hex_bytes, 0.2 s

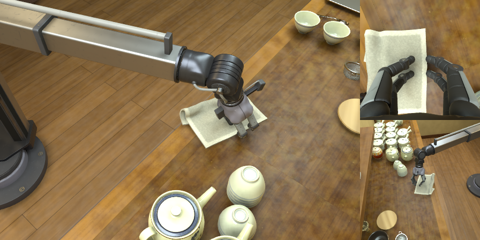R 176 769 584, 29 94 18, 50 1 -87, 22, tips 18 -18 147, 18 20 146, -18 21 146, -18 -21 146. Camera 791, 1 79 61, 100 -1 0

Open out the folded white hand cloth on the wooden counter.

8007E6801800800800E7A80082C7FA8007E08008007E38008008187FF
